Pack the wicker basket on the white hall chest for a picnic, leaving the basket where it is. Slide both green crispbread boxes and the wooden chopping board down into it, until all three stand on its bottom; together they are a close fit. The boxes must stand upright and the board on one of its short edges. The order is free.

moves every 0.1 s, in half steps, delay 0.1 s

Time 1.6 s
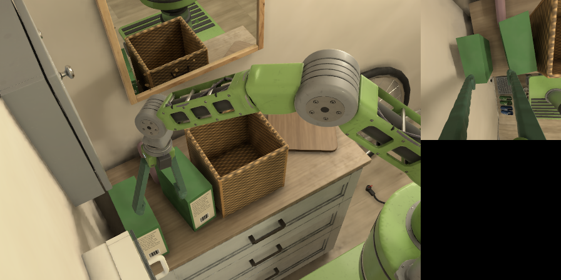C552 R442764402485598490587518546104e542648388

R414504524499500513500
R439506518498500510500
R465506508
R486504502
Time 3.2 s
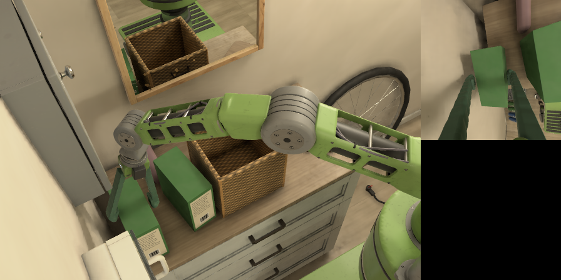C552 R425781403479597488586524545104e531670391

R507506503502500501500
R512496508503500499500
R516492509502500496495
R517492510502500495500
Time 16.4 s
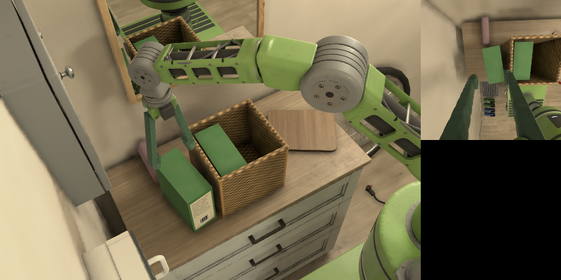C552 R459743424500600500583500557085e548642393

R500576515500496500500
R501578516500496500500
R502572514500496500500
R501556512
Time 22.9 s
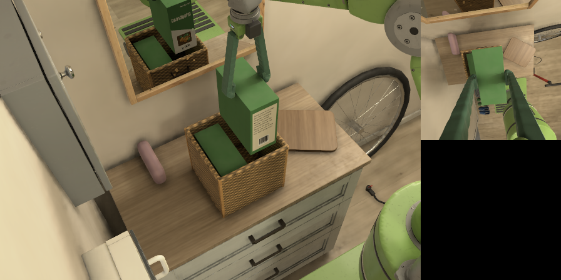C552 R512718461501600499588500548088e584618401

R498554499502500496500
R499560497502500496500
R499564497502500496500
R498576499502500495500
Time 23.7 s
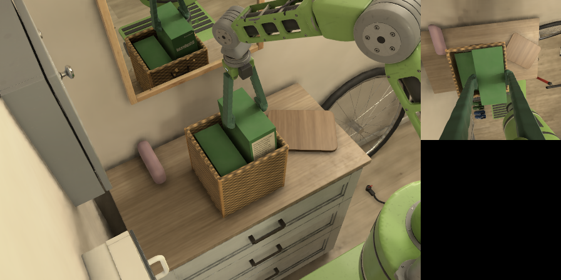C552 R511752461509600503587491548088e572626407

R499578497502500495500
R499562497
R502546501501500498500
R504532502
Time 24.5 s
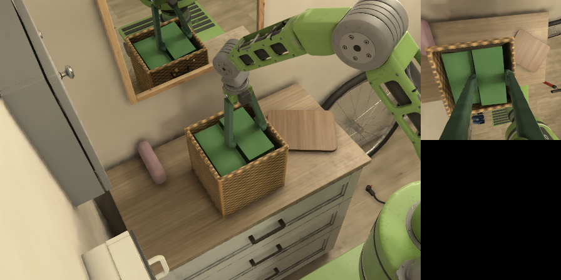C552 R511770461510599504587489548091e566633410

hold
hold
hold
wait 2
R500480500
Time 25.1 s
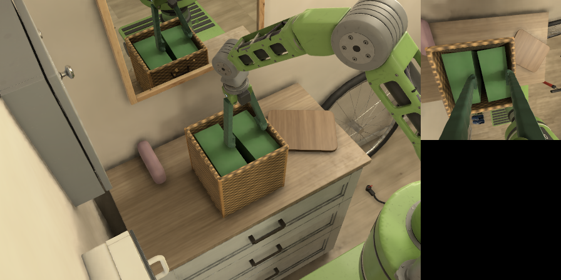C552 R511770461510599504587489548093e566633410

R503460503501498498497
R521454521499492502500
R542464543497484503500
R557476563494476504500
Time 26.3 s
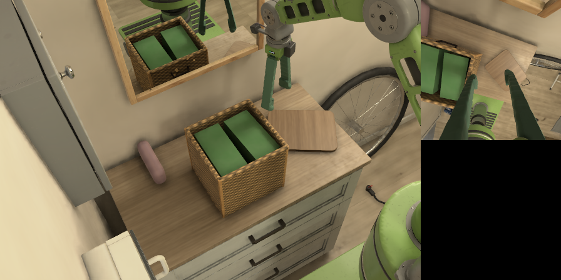C552 R538766496502600499554500584090e583636430

R490594535502472501500
R479596526504472502500
R471598520504472502500
R466596517504472502500
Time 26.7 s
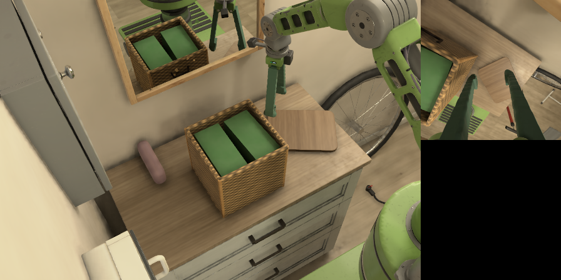C552 R536787504501600499534501594090e577650440

R463596514504472502500
R463590509501472503500
R464584508501476503500
R473566505503484503500
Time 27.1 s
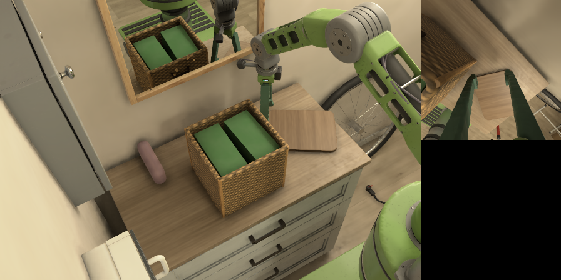C552 R529807507501600499514501599090e570667446

R485544500503492503500
R494520499
hold
hold
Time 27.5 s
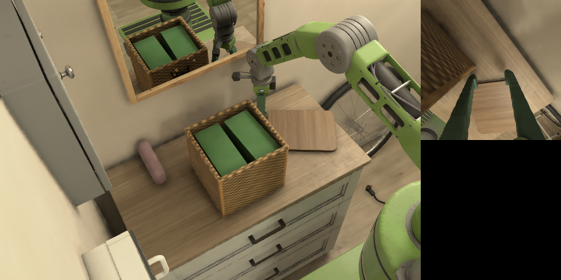C552 R526815507500600500508500600090e569671447

hold
hold
R498520499
R501538498
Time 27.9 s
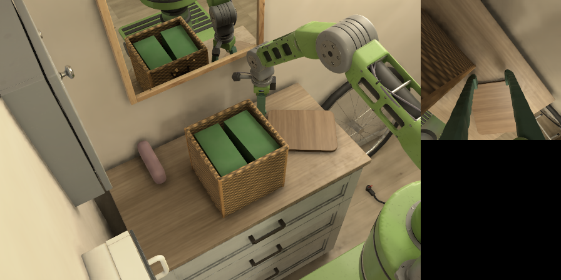C552 R526816507500600500509500600090e569672447

R514538498
R532526497
R544510496
R553506495
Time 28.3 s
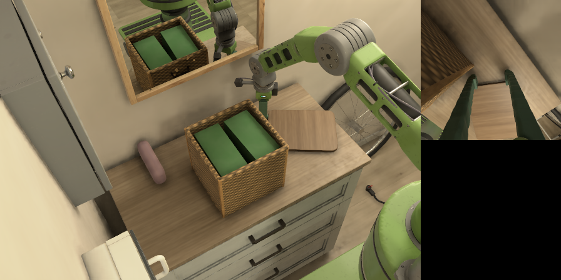C552 R530822507499600500508500600090e571673448

R557504495
R557500495
R557498495
R553500495
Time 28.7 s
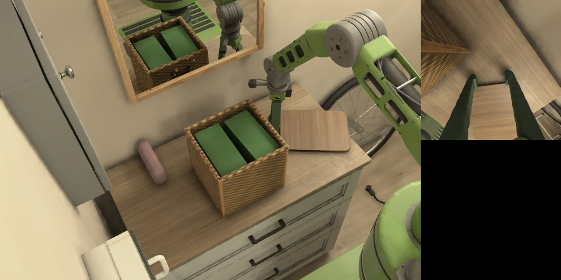C552 R542823506499600500508500600090e576668450

R550500496
R541500497
R525500498
hold
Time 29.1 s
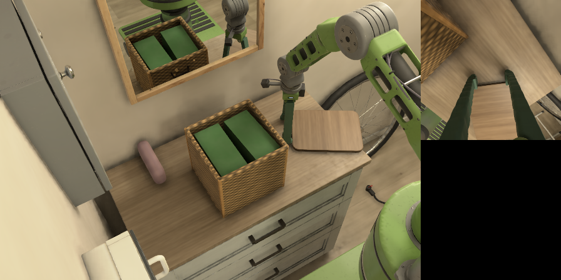C552 R551823505499600500508500600090e581665451

R500500500
hold
R500496500500500500460
R502478501500502500460
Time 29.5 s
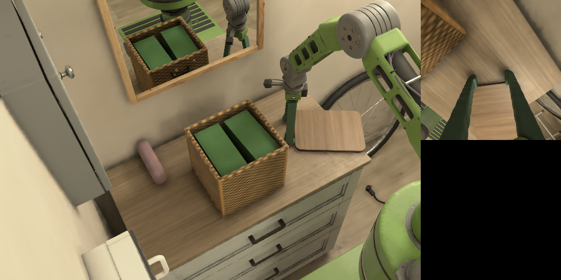C552 R552823505500600500508500600090e581665451

R509458500497504503460
R528460497491510511500
R546474495483518519500
R554484496478522523461
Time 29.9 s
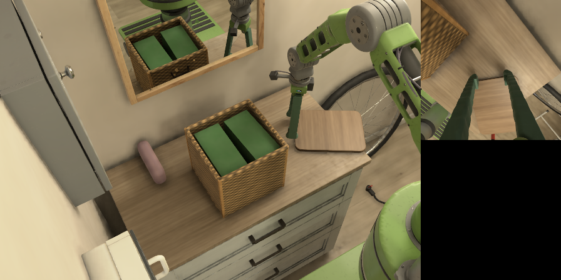C552 R558815504492600494516507598075e589659452

R555488494480524524500
R555488494480524524500
R556486497480522524500
R558486498480522524500
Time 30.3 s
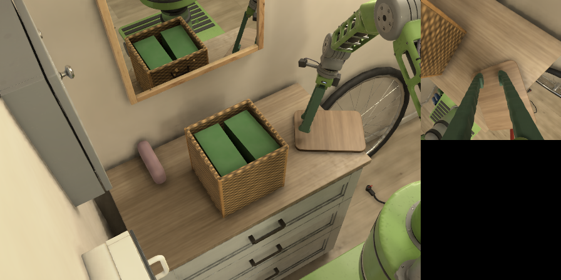C552 R570812503473595483530525592044e606659457

R559484496480522524500
R560482494480522524500
R562482493478522523500
R565482492478522523500
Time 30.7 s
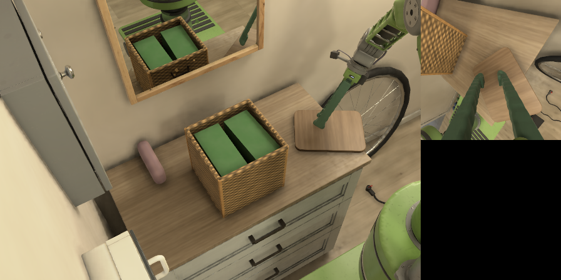C552 R583808502453585476539544581044e624663461

R566480495479522521500
R569482494479522521500
R571486495479522521500
R571490493479522521500
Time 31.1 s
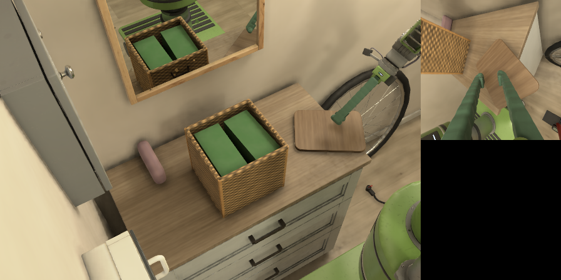C552 R598804501435572474543562566044e642670462

R569494494479522521500
R564502494478520523500
R562510493478520523500
R555518494479522521500
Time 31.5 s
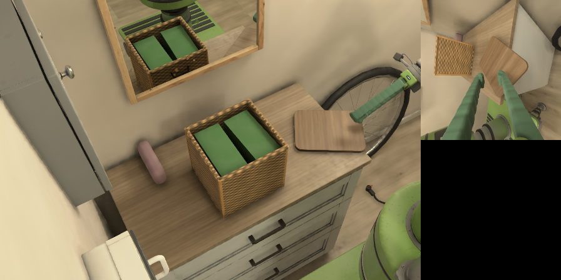C552 R613805499420556476540578548044e659683462

R548520496479522521500
R542526495480522524500
R537530497480522524500
R529532498482522525500
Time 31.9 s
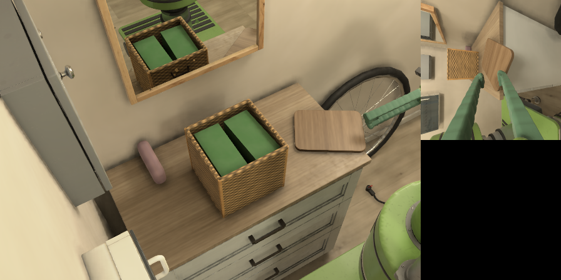C552 R623810498409537483532590529044e672702460

R522532499482522525500
R518534499482522525500
R512534499484524526500
R504534500484524526500
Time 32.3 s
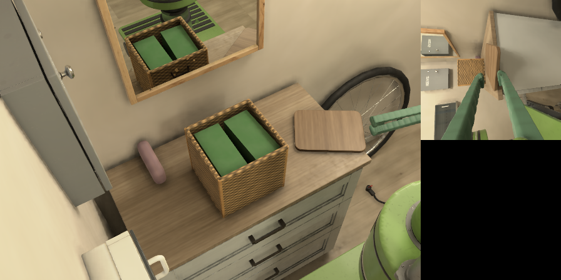C552 R627817498402518494517598512044e679724454

R499532502485522524500
R490528502487520523500
R486520502490516517500
R490512502496510509500
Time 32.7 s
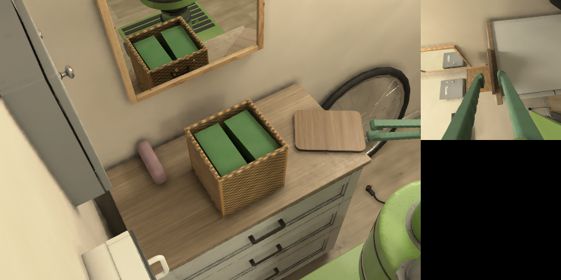C552 R625823498400501507501600501044e679740449

R497504503498504504500
hold
hold
R484500501501500498492
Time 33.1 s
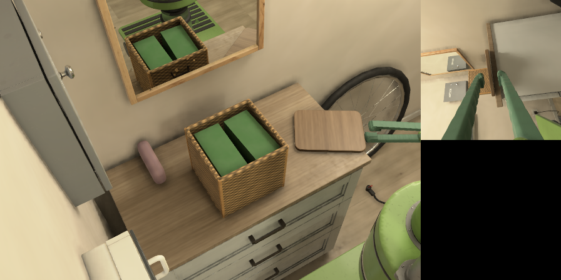C552 R625823498400500509500600500044e679742449

R468500503
R459500503
R462500502
R466500502
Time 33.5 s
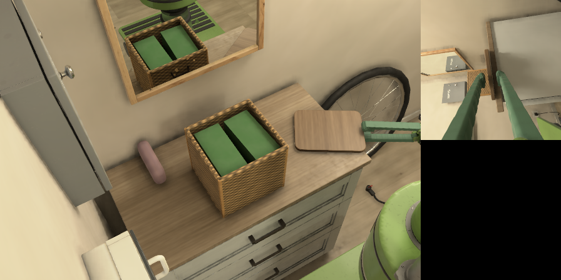C552 R617823499400500508500600500036e676739452

R471500502
R482500501
hold
R500500500
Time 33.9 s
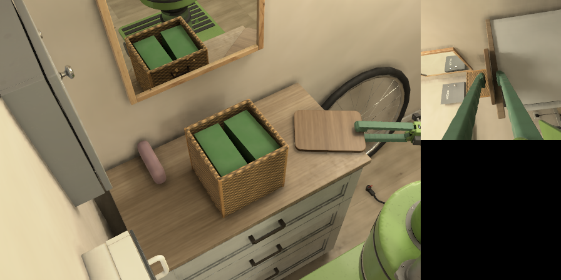C552 R613823499400500508500600500036e674737454

R500500500500500500464
hold
hold
hold
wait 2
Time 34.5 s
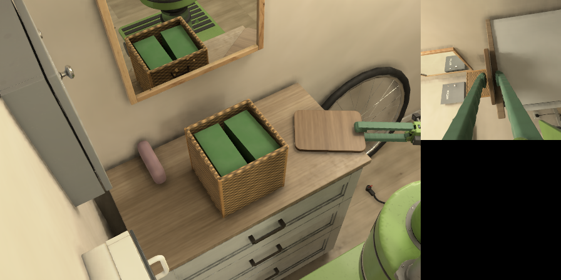C552 R613823499400500509500600500021e674737454

hold
hold
hold
hold
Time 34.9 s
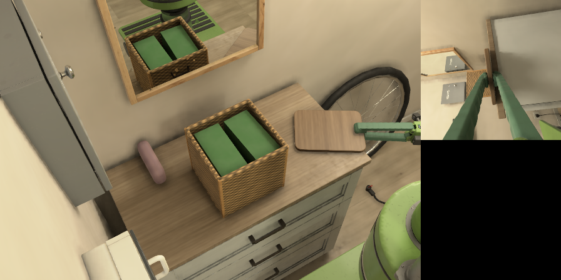C552 R613823499400500509500600500013e674737454

hold
hold
R498480499
R494454499499498497500
R486424498500494491500
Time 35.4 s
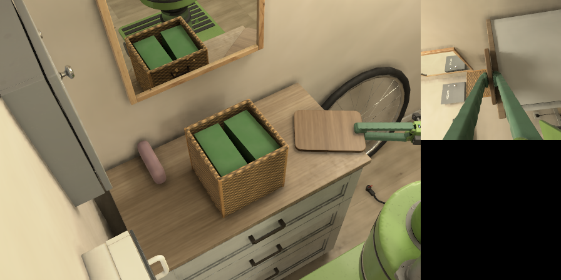C552 R612820499400501509501600500013e674730455

R477406494500490485500
R468398494501486483500
R462396491502482481500
R461398493502482481500
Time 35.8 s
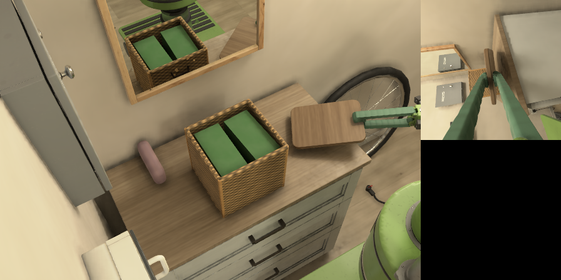C552 R607801498401515503515599500013e670696460

R460400491503482479500
R460400491501482478500
R461398493501484478500
R462398491503484479500
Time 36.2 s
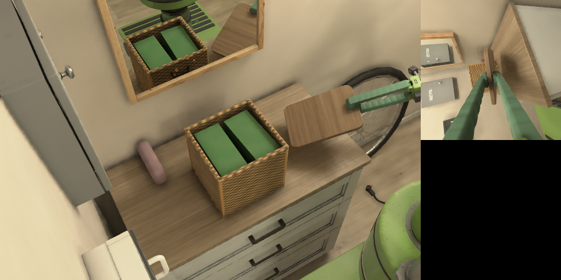C552 R598780496407535491535594505013e657664456

R465398490503486479500
R464398492502486481500
R464400492504486482500
R463400490504488482500
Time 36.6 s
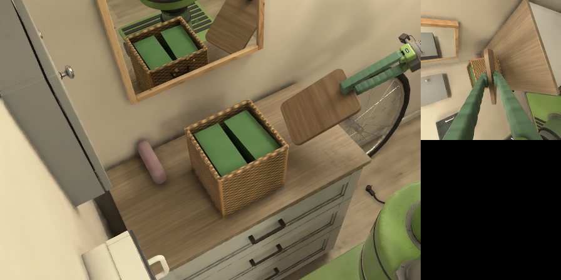C552 R590758494417553483552585511013e643640444

R462400487504488482500
R460402486503488484500
R456406486505490485500
R449410481506490483500
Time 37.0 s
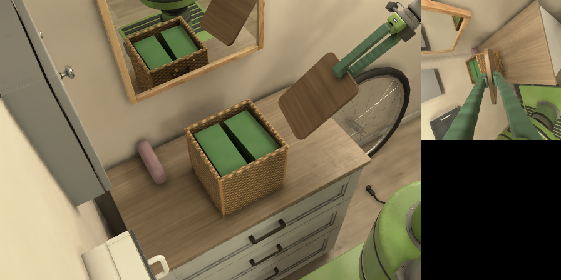C552 R582737492429567478564574519013e631624430

R443414476506490483500
R436420473506490483500
R430428470507492484500
R424438465507492484500
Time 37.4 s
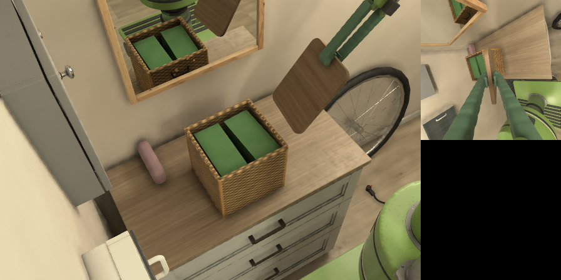C552 R568719487444579477574561528013e620615415

R418446463507492484500
R414458463507494484500
R410466461507494484500
R407472458509494484500
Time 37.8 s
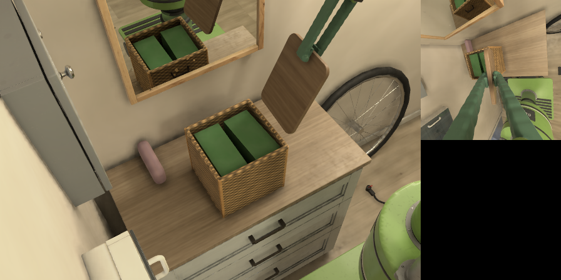C552 R550709478459589480581545536013e611611405

R407478458509496484500
R408484456509496484500
R406490455509496484500
R406496455510496483500
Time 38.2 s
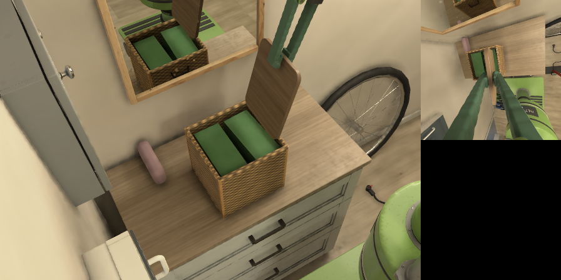C552 R529705469475596487586528542013e601611400

R406498455510496483500
R410502457509496484500
R417506460508496486500
R437510469507498490500
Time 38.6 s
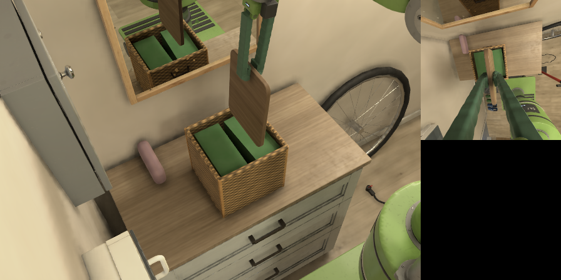C552 R509705460491599494588511547013e586616400

R458510481504500495500
R483504490
hold
R502498501500500500500
